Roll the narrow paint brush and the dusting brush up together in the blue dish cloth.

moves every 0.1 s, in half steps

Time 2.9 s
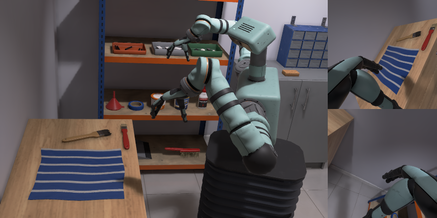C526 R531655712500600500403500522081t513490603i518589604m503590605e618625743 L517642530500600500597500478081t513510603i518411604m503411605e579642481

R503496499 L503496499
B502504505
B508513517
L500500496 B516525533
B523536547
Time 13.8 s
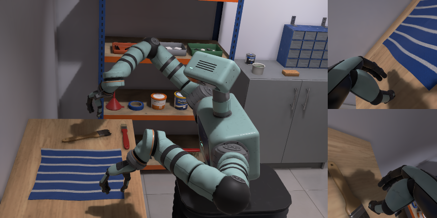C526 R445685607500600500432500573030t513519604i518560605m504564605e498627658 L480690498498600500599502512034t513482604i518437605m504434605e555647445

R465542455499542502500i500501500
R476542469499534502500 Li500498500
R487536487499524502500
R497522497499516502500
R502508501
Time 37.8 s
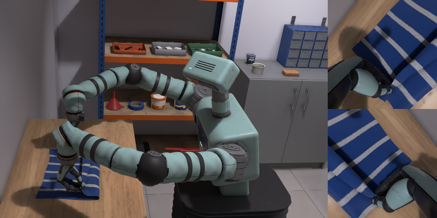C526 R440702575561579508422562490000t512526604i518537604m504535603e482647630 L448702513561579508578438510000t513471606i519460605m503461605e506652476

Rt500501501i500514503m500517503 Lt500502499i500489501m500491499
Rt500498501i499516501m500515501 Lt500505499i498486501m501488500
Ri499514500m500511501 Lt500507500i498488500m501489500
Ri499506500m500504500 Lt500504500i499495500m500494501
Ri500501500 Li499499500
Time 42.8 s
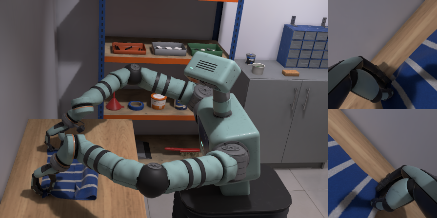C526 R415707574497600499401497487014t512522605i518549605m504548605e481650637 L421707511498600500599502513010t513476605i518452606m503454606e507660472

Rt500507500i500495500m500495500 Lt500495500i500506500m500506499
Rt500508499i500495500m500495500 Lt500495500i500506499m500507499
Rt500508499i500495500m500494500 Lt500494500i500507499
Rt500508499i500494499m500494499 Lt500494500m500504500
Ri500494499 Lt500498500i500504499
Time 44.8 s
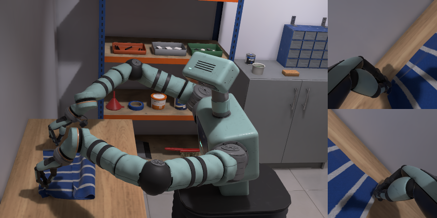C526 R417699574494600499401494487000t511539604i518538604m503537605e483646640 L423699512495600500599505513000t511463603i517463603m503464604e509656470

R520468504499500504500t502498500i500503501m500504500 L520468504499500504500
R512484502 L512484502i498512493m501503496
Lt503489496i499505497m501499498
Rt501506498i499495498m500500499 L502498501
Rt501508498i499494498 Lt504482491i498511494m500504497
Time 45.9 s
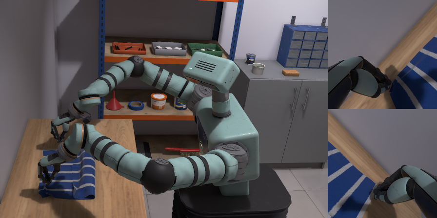C526 R419696574493600499401493487000t511536604i518541605m503541605e484643641 L425696512493600499599507513000t511463602i519459605m503459605e511654469

hold
Rt500502499i500501500
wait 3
Ri501501500
Lm500501500
hold
Rt500502499i500502500
hold
Lm501501499
Ri501502500
hold
Li500501500
hold
Rt500502499
Lt501499501
hold
R500498500 L502498501t501500501
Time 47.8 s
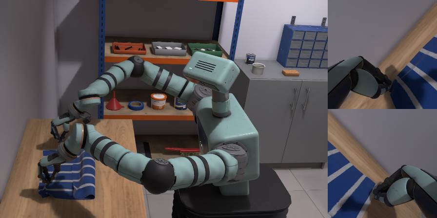C526 R419696574493600499401493487000t511536603i519540605m503541605e484643641 L425696512493600499599507513000t511464603i519459605m503459605e511654469

R494502498501500498500t500495500i502508502m499506501 L496500502t500506500i501495501m500494500
R484506494501500496500t499485501i502517503m499513501 L489506501501500496500t500514501i500486502m500488501
R466512487501500493500t500480500i502522501m500517501 L479512500501500493500t500518501i501482501m500484501
R458516485501500493500t500484500i501518501m501512499 L476516501501500493500i500485500m500488500
R468512489500500494500t501492500i499510499m501509500 L482512500501500493500t501508500i499491499m500491499
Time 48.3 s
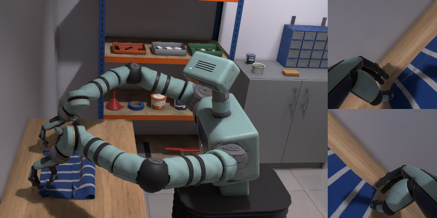C526 R411700571499600500401499487028t511517604i521560607m503558605e482648634 L420700512499600500599501513026t511481604i520442606m503443606e507656473

R482504493500500497500t501502500i498500498m500499499 L490504499501500496500t501499500i498500499m500499499
R496500499t501499500i498502498m500503500 L500498503t501502501i499497500m500496500
Rt501494500i499507499m500508500 Lt501507500i499492499m500492500
Ri499509500
Ri499506500 Lm500494500
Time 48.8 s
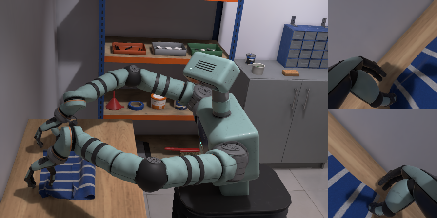C526 R409701571499600500401499487041t512513604i519567606m503566605e481649631 L419701512500600500599500513040t513487604i518434605m503434605e506657474

Ri499502500 Lt500502500i500498500
Rt501499501i499500500
hold
R504500501 L502500501
R503510503 L502510501
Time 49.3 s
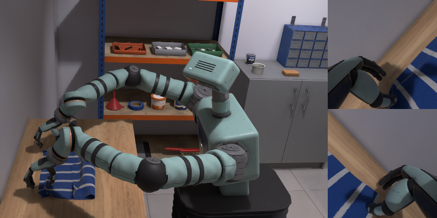C526 R409701570499600500401499487044t513511605i517568606m503567605e481650631 L419701512500600500599500513043t512488604i518433605m503433605e506657474

R502520501 L502520501
R502522501 L504524501
R502520501 L504522501
R504514501 L502514501
R504508501 L503506503
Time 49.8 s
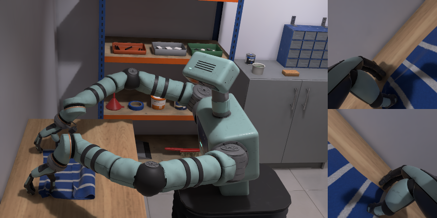C526 R409707570499600500401499487043t513511605i517567606m503567605e481653631 L419707512500600500599500513043t512489604i518433605m503433605e506660474

hold
hold
Rt500499500 L500502500
hold
Rt500504500i500496500m500496500 Lt501496500i500504500m500504500
Rt500505500i500495500m500495500 Lt500495500i500505500m500505500
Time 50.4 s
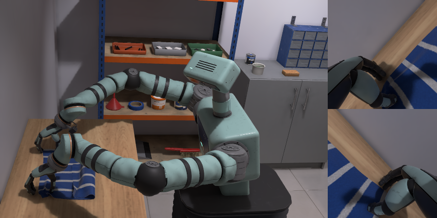C526 R409707570500600500401500487040t513513605i517566606m503565605e480653631 L419707512500600500599500513040t512488604i518435605m503434605e506660474

Ri500495500m500495500 Li500505500
Ri500494500m500495500 Lt500495500i500505500m500505500
Rt500505500i500494500m500494500 Li500504500m500505500
Ri500494500m500494500 Lt500496500i500504500m500505500
Rt500505500i500494500m500494500 Lt500496500i500504500m500505500
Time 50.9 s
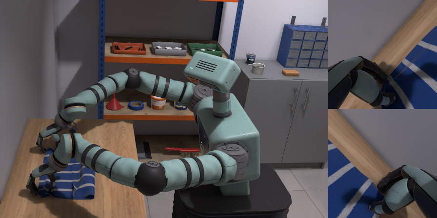C526 R409707570500600500401500487029t512515605i517557606m503557606e480653631 L419707512500600500599500513030t512485604i518442605m503442605e505660474

Rt500506500i500494500m500494500 Lt501495500i500504500m500505500
Rt500507500i500493500m500494500 Li500504500m500505500
Rt500507500i500493500m500494500 Lt500495500i500504500m500505500
Rt500508499i500493499m500494499 Lt500495500i500504500m500505500
Rt500509499i500493499m500494499 Lt500494500i500504500m500505500
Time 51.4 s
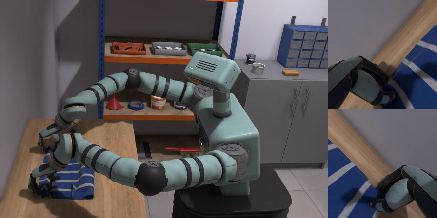C526 R409707570500600500401500487014t512521605i517547605m503548605e480653631 L419707512500600500599500513021t512482605i518448605m503450605e505660474

Ri500494500m500494500 Lt500494500i500505500m500505500
Rt500507500i500495500 Lt500493500i500505500m500505500
Rt501506500i500495499m500495500 Lt501493500i500505500m500505500
Rt501506500i500494498m500494500 Lt501493500i500505500m500505500
Rt501507500 Lt501493500i500505500m500505500
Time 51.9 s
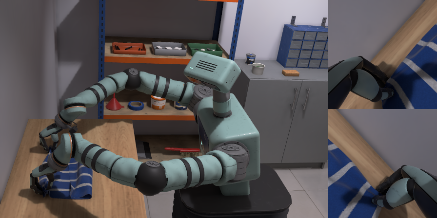C526 R409707570500600500401500487001t512527605i518540605m503541606e480653631 L419707512500600500599500513007t512475605i518454606m503457606e505660474

Rt501506499i500499499m500498499 Lt500492500i500505500m500506500
R499504502t502517495i499492497m501495497 Lt500492499i500506499
Rt503528489i498485493m501491495 Lt500491499i500506498
Rt504533484i497480490m501488494 Lt500493498i499503499m500502499
Rm500488493 Lt502481493i498509496m501506496
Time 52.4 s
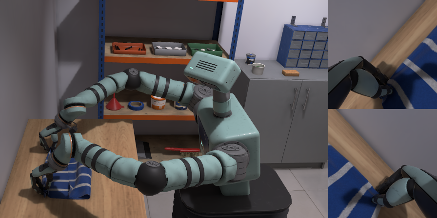C526 R409707571500600500401499487000t513528606i518539605m505540606e480653631 L419707512500600500599500513000t512471605i518459605m503461606e505660474

Lt503471487i497516492m501510494
Lt504467483i498520489m502511493
Rt504534483i497481489m500488493 Lt504468484
Lt504468484
R502500501 L500500500
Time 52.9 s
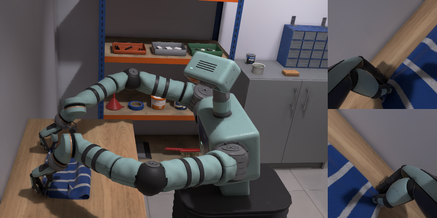C526 R409707571500600500401500487000t513528605i518540605m504539606e480653631 L419707512500600500599500513000t513470605i518459605m503462605e505660474

R504490501500500503500 L503490500499500502500m502510494
R507478501499500504500 L507478501499500504500
R516464503499500507500t504533484 L516462503498500509500
R523456506498500509500 L525456505498500509500
R526458506499500507500 L526458506499500507500
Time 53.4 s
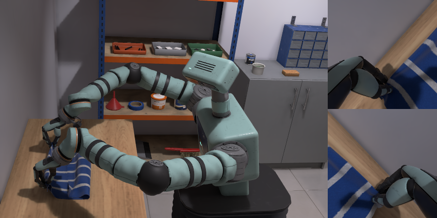C526 R412699571494600499401494487000t513529605i518540605m504538605e482648635 L422700512495600499599505513000t513470605i518459605m503462605e508656471

R520470504499500504500 L520468504
R509486502 L509484502500500503500
R502496501
hold
hold
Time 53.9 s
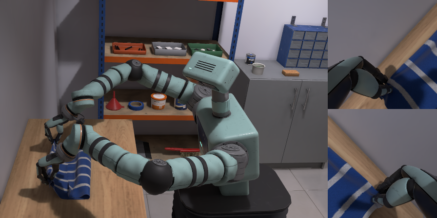C526 R413697571493600499401493487000t513529605i518540605m504538605e483645636 L423697512493600499599507513000t513470605i518459605m503462605e510655470

hold
R513482503 L513482503
R525468505 L523468504
R543456508 L539456506e518470491
R561452512500498500500 L556450511500498500500
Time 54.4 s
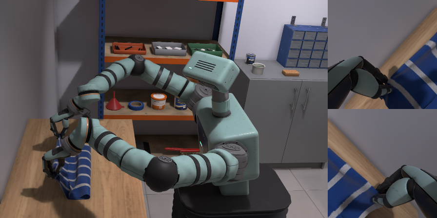C526 R420690572492600499401492487000t513529605i518540605m504538605e485640639 L430690513492600499599508513000t513470605i518459605m503462605e513651468

R582458517 L578458516
R600476518e521476546 L592476517
R601506517500500500500e518484538 L594504516
R591536516500498500500e510498532 L585536514500498500500
R571554512 L563556511
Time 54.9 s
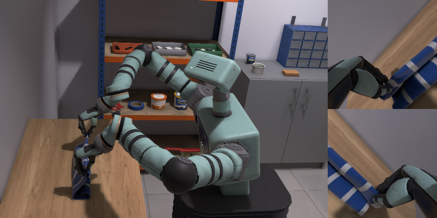C526 R445691576491600498401491486000t513529605i518540605m504538605e491633651 L453691517491600499599509514000t513470605i518459605m503462605e523645460

R548564509501500498500 L543564508
R527556505 L525556505
R516542503i497481489m501490494 L515540504i498519490
R512524502t503525489i498488493m500496496 L510520503500500500500t503476490i499512494m501504497
R510508503t501510496i500502499m500506499 L509508502t501491497i500497500m500493500
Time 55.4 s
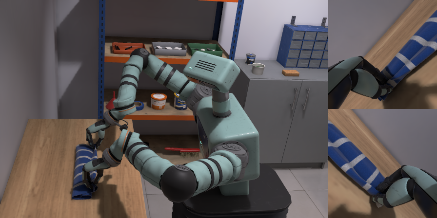C526 R451703577491600499401491486000t513530605i518541605m503539605e489637651 L458703518491600499599509515000t512470605i516458605m504461605e524650458

Rt500498499i500512501m500513500 Lt501503499i501491500m500487501
R503498503t499495500i499512501 Lt501505500i502489500m500488500
Ri499511500m501512500 Lt500508500i501490499m500489499
Ri499504500m500505501 L503498503t500504500i500495500m500495499
Rt500499500i500501500m500502500 Lm500498500
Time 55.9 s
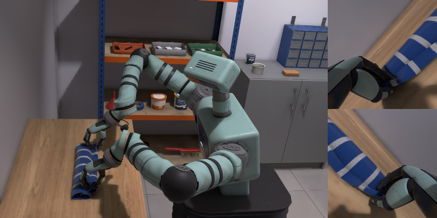C526 R451703577492600499401491486015t512526605i517554605m503553605e489638652 L458703518491600499599509515015t513474604i518447605m504446605e524650458

Ri500499500
L502496501t500496500
Lt500492498i500503499m500501499
R502498501 Lt501490497i500505498m500502499
Lt500493498i500504499
Lt500497500i500501500
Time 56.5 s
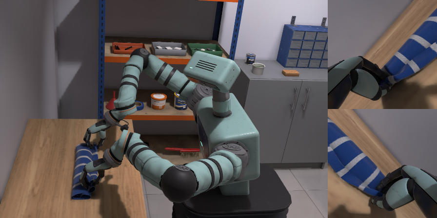C526 R451703577492600499401491486014t513526604i517553605m503553605e489638651 L458703518491600499599509515003t514465602i518451604m504448604e524650458

hold
Lt500501501
Rt500497500i500502500m500502500 Lt500502501m500500501
R507492501t500492500i500508500m500508500 L506492502t500508501i500494501m500495501
R510484501t500486500i500513500m500513500 L512482502t499521503i500483502m500484502
R507462485t500483500i500517500m500517500 L518456491500500497500t499530501i500475501m500478501
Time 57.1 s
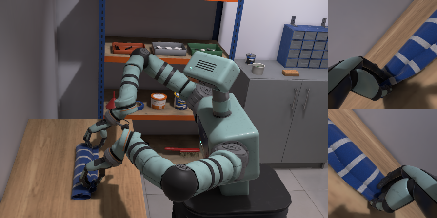C526 R452702577491600499401491486028t513519605i518560605m503560605e489637652 L459702518491600499599509515016t513473604i518444605m504443605e524649457

R501440464500500497500t500482500i500518500m500517500 L523430475t500526500i500479500
R496442439501500496500i500512500m500512500 L530428455501500496500t500516499m500488499
R492458423502500494500 L539440438501500493500m500494499
R487476416501500493500 L542456428501500493500
R484490416 L542466425500500494500i500499500
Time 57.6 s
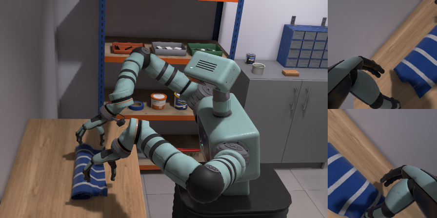C526 R450690560497600500401497486062t512502605i518577605m503577605e489632636 L468686504496600500599504514062t513498605i518424605m503423605e541644450

R488500424500498497500 L539476431500500494500
R490508437500498497500 L536482439501500496500
R491516458498500499500 L527486455500498497500
R494520479498500499500 L520492470500498497500
R497512495 L512494486
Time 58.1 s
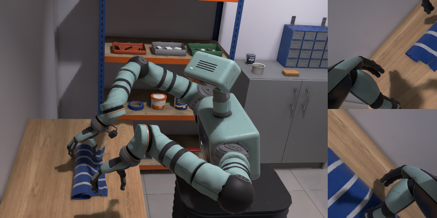C526 R446694544500600500401500485063t512501605i518577605m503577605e487637620 L476682488499600501599500515063t512499604i518423605m503423605e558645445

R499502502
hold
R503498503
R503500503
R502514501
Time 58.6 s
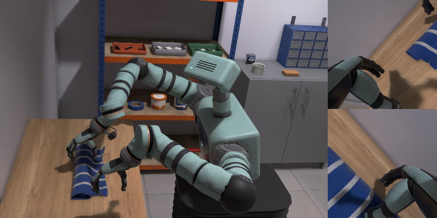C526 R446695544500600500401500485063t512501605i518577605m503577605e487637620 L476682488500600500599500515063t512499604i518423605m503423605e558645445

R502532501
R502542501 L500498503
R500542503
R502530504
R503516503 L503496503
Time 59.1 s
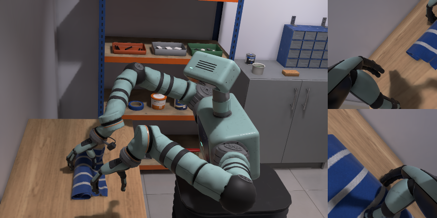C526 R446705544500600500401500485063t512501605i518577605m503577605e485642619 L476682488500600500599500515063t512499604i518423605m503423605e558645445

R503506503
hold
hold
Rt500505500i500495500m500495500
Rt500511500i500490500m500489500
Rt500512500i500488500m500488500
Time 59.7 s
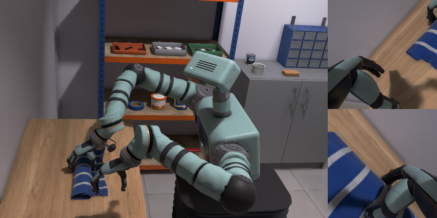C526 R446706544500600500401500485054t513505605i518572605m503572605e484643619 L476682488500600500599500515063t512499604i518423605m503423605e558645445

Rt500511500i500488500m500488500
Rt500511500i500488500m500488500
Rt500510500i500488500m500488500
Rt500510500i500487500m500488500
Rt500511500i500494500m500495500
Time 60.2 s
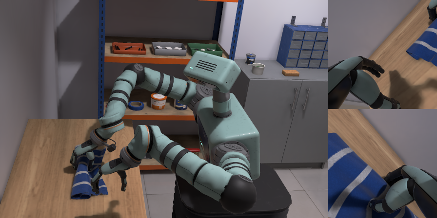C526 R446706544500600500401500485024t512519605i518555606m503555606e485643619 L476682488500600500599500515063t512499604i518423605m503423605e558645445

Rt500502499i500493499m500493499
Rt501507498i500493498m500496498
Rt501512497i500489497m500493498
Rt501518496i499488496m500493497
hold
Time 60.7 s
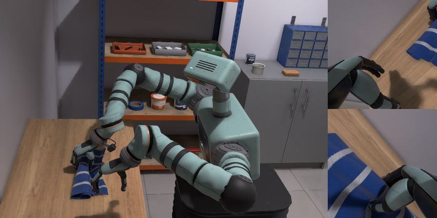C526 R446706544500600500401500485023t512517605i518553606m503553606e485643619 L476682488500600500599500515063t512499604i518423605m503423605e558645445

hold
Rm501494498
Ri500489497
R500500503
hold
hold
